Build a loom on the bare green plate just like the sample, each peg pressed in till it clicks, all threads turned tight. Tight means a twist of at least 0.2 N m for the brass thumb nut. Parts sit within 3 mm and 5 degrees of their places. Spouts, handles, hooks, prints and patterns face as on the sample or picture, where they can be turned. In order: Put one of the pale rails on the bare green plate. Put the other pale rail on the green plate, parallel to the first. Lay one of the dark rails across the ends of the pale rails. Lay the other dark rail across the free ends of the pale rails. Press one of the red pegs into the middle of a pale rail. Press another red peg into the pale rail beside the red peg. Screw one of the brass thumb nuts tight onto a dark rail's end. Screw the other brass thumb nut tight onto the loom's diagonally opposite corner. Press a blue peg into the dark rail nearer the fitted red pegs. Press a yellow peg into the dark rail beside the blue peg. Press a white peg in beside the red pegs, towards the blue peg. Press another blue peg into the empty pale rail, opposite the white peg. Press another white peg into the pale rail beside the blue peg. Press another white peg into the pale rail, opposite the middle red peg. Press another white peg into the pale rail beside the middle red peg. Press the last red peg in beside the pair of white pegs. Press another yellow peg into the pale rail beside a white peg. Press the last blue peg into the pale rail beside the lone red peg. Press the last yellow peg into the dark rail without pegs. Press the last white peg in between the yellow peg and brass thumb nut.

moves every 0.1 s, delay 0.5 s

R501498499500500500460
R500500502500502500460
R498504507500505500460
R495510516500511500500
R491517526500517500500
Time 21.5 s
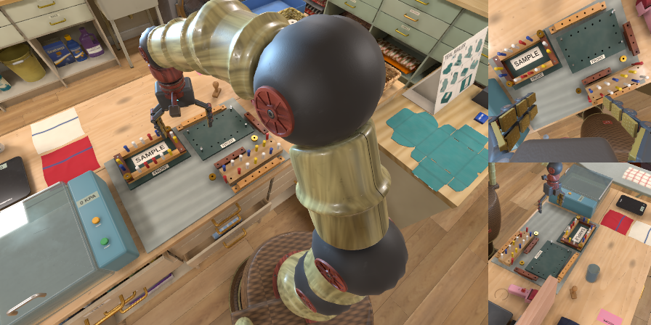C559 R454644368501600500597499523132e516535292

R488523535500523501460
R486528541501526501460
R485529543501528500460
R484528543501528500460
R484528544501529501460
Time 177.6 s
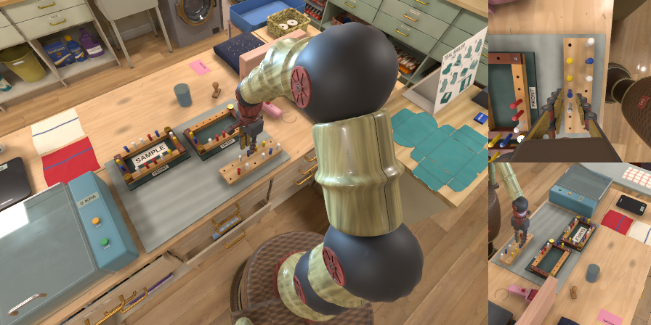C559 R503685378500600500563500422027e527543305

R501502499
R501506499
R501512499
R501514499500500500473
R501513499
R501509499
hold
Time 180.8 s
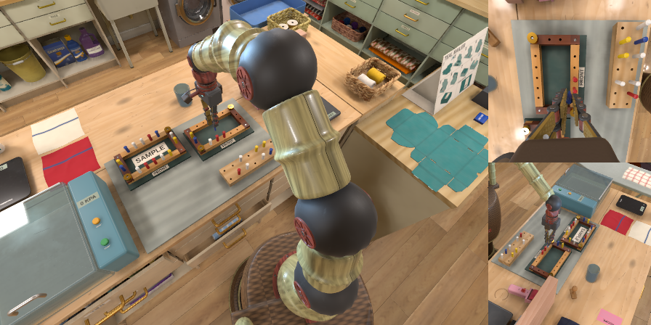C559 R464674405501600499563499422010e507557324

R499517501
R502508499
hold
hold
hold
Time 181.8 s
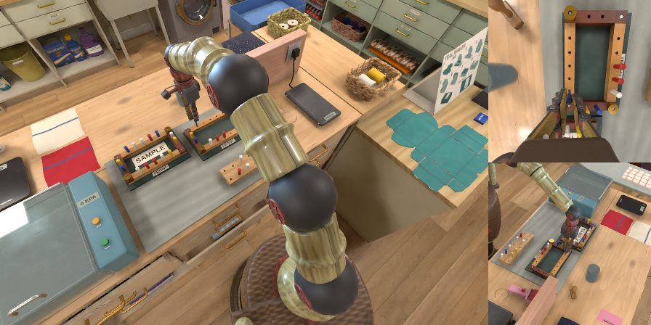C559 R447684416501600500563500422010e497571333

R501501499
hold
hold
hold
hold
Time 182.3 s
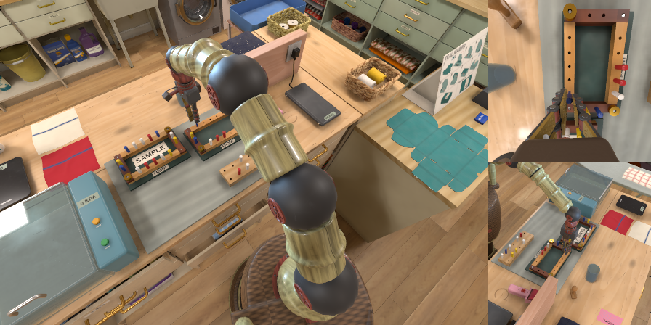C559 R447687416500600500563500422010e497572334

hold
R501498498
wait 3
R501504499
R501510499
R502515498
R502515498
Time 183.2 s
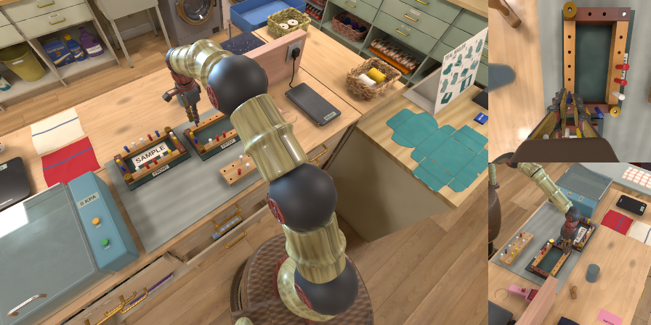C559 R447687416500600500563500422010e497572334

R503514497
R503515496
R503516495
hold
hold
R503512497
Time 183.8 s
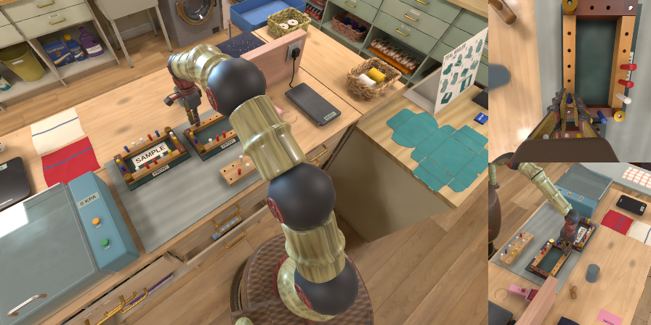C559 R447692416500600500563500422010e496574335

R502507498499500500516
R502505498
R502502499
hold
hold
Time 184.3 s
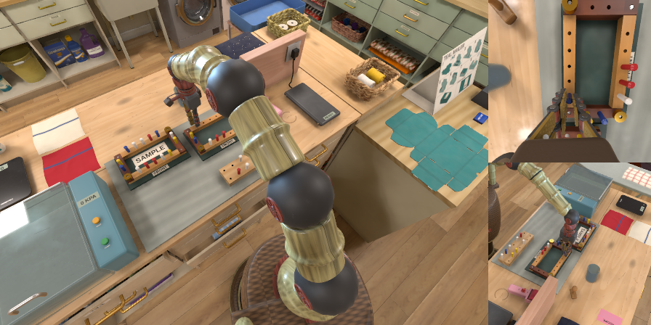C559 R446692417500600501563501422010e495575337

hold
hold
hold
hold
hold
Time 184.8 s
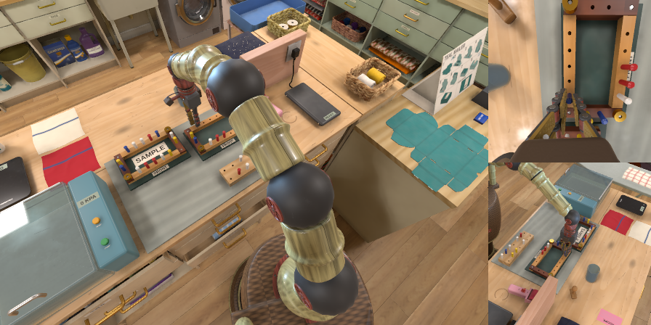C559 R447693416500600500563500422016e496575336

hold
hold
hold
R501491499
R501483499
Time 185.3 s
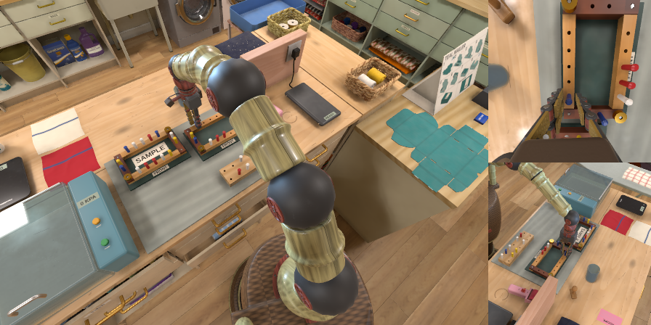C559 R447693416500600500563500422026e496575335

R502470498500501500500
R505463495
R514467487500501500500
R525479477500501500500
R535491467499502500500
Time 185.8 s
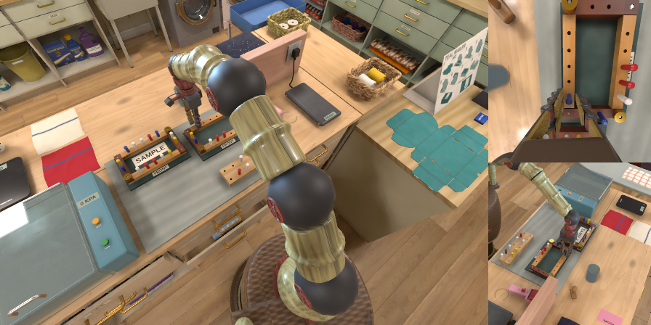C559 R447691416500600500563500422026e497573334

R540495462499502500500
R543498459499502500500
R544499458500502500500
R544499458
R544499458499502499500
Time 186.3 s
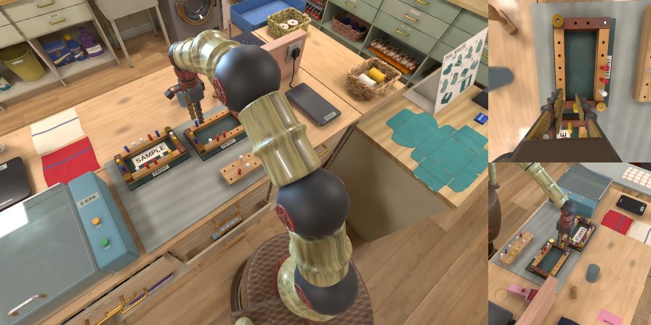C559 R456679408500600501561500421026e504561326

R543498459499502499500
R543499459499502499500
R544499459499502500500
R543499460499502500500
R538504464
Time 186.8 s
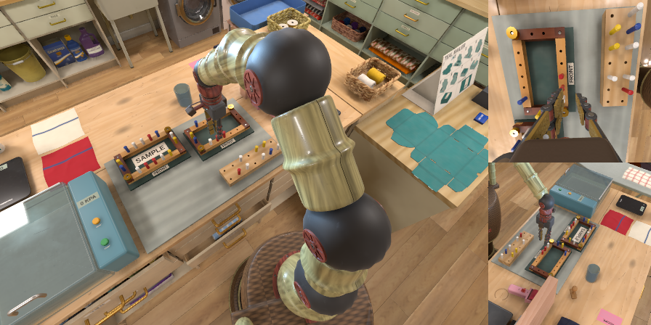C559 R477678388499600501558501419026e516547311

R531510471499501499500
R520515482499501499500
R509514493
R503508498
hold
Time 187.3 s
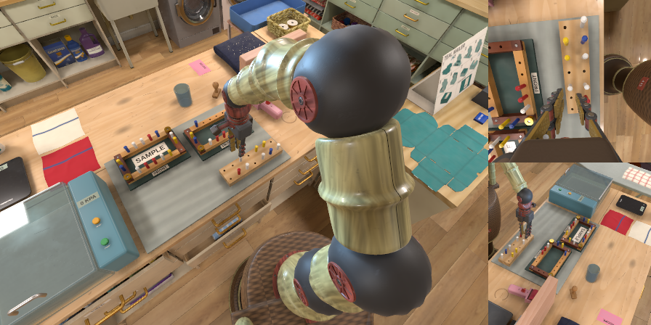C559 R497679368499600500556501417026e527539296

R501498499
hold
hold
R501502499
R501506499
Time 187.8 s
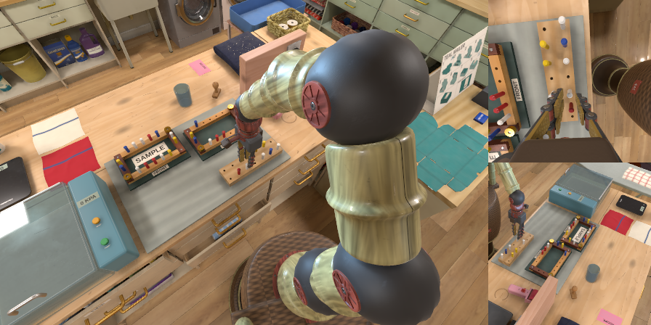C559 R502685363500600499555500416026e529540295

R502512499
R502515499501500500474
R502514499
R502509499
R501503499500501500500
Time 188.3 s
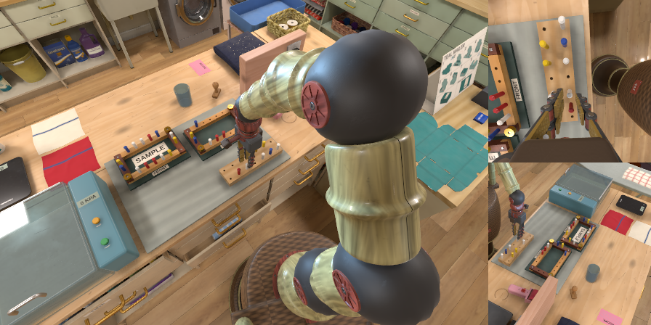C559 R502686363500600500555500416026e528540297

R501500499
R501499499500500500500
hold
hold
hold
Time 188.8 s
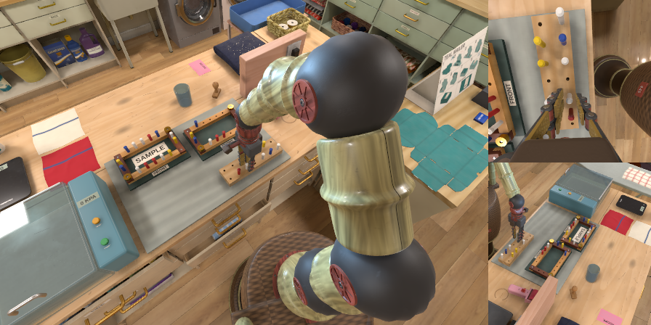C559 R503692363500600500554500416023e527542300

hold
hold
hold
hold
hold
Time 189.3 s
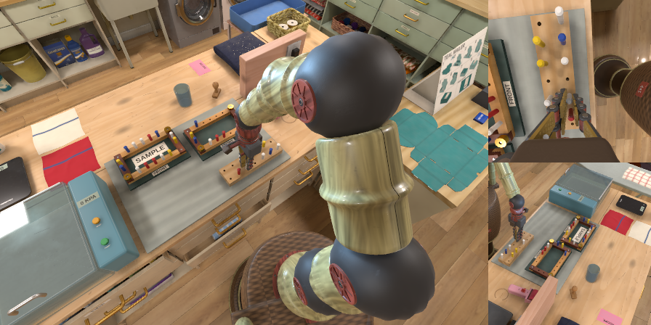C559 R502692363500600500554500416011e527543300

R501493499
R501485499500501500500
R501471500500502500500
R500461500500503500500
R495459506
R488466514500502500500
R478480528499503500500
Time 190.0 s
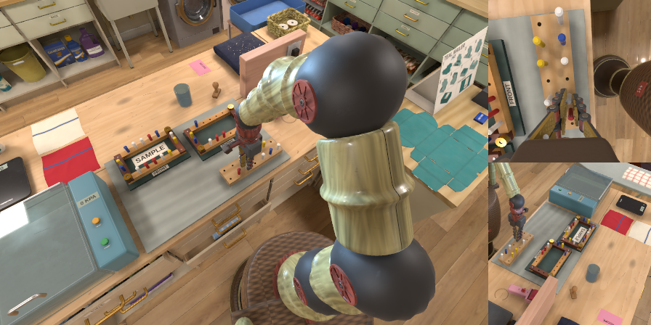C559 R502690363500600500554500416011e527542298

R470492538499504500500
R465499543500504500500
R464499543501503501500
R464498542501503501500
R465497541501503501500
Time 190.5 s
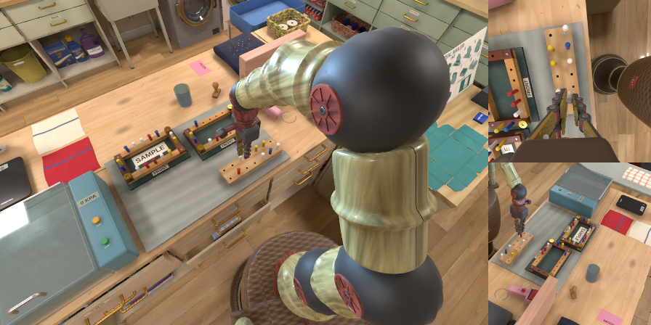C559 R497674370500600500550500414011e528538295

R465498542501504501500
R465498543501504501500
R465499544501503501500
R464498543501503501500
R466500541501503501500
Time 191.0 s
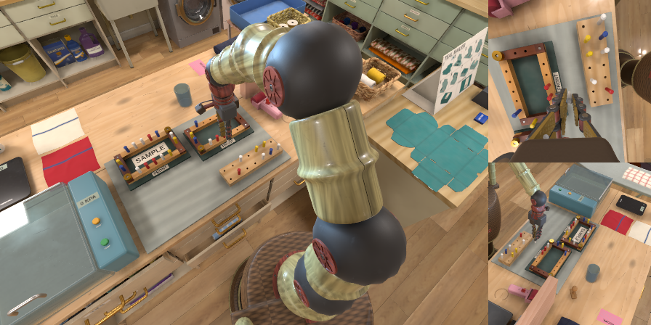C559 R479674391501600499545499411011e517547312

R469502538502503501500
R478513528502503501500
R486522517
R495523506
R500516501
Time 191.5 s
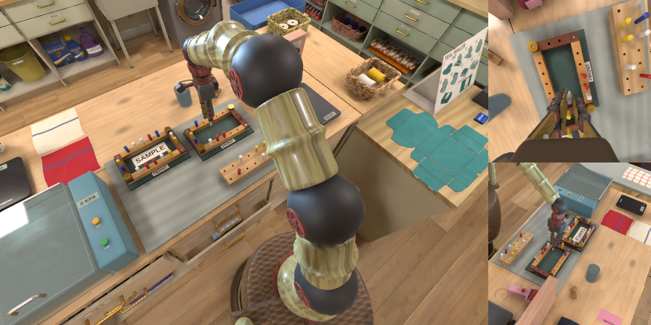C559 R461674412501600499539499408011e506561328

R502507499
R502502498500500500500
hold
R501499499
hold
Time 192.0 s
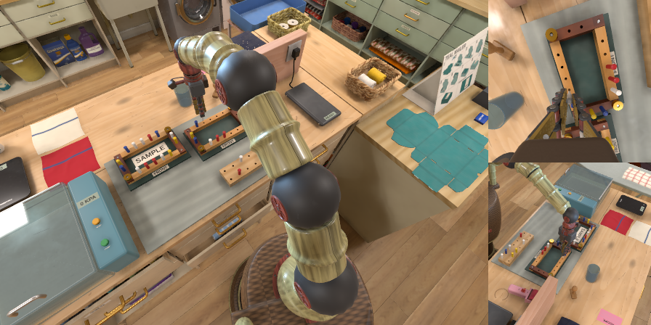C559 R454683421500600500537500407011e501571335

R502501499
R502506499
R502507498
R501504499
R501499499
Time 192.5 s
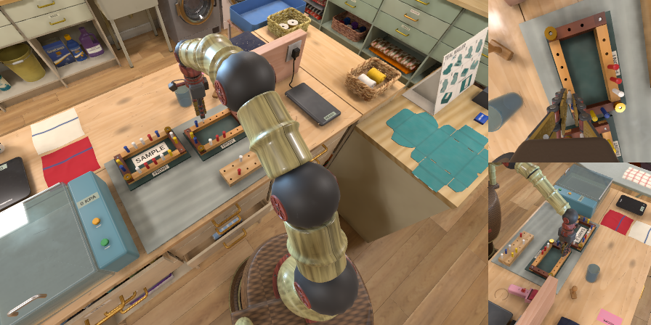C559 R454684421500600500537500407011e501572335

hold
hold
hold
hold
R501497499
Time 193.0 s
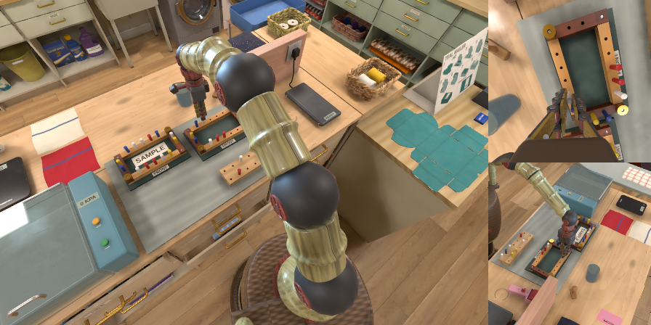C559 R454687421500600500537500407011e500573336

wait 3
R501505499
R501511499
R502516498
R502514498
R503514497
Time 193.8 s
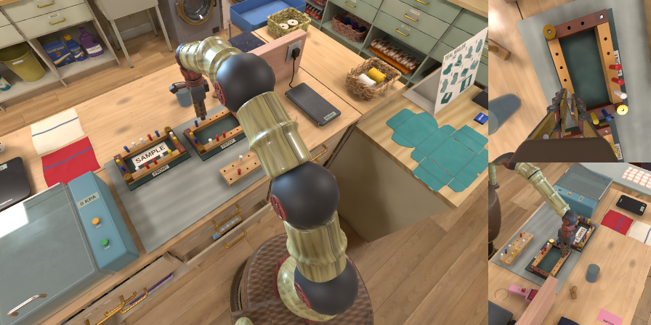C559 R454687421500600500537500407011e500573336

R503515496
R503517495
hold
hold
R503512497
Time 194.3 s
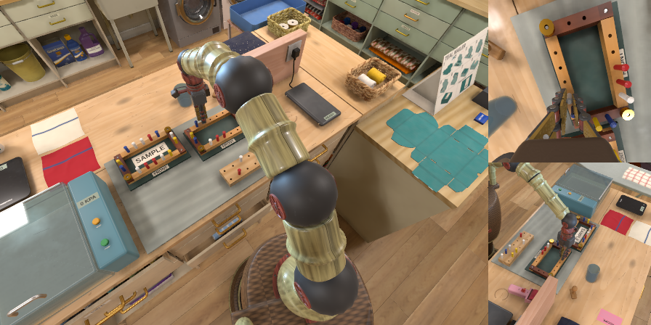C559 R454692421500600501537501407011e500575338

R502508497499500499515
R502505498
R502503498
R502502498
hold
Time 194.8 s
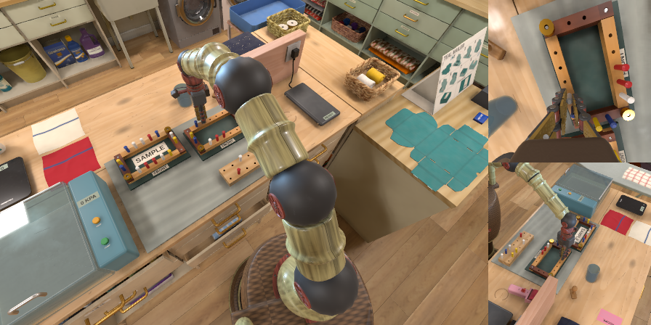C559 R453692422500600501537501407011e499576339

hold
hold
hold
hold
hold
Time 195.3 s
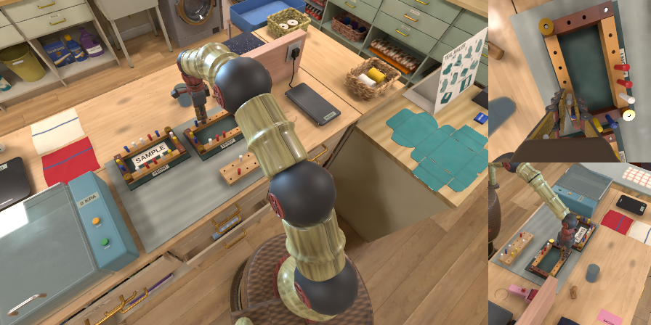C559 R454694421501600500537500407021e499576338

hold
hold
R501498499
hold
hold
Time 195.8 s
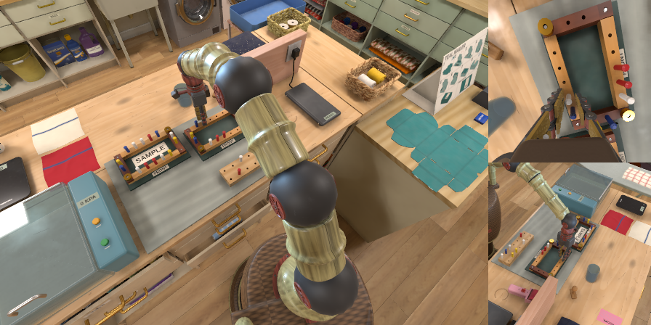C559 R454693421501600500537500407026e500575337

R501492499
R501484499
R502470498
R505463495
R513467486
R522479475
R531491464
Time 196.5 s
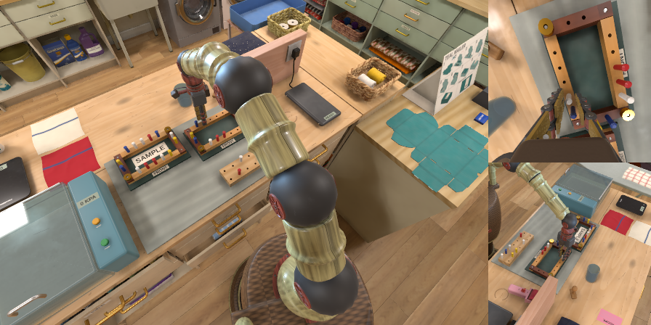C559 R454691420501600500537500407026e500574337

R536495459
R540499455499500500500
R540498455
R539499455499500500500
R539499455
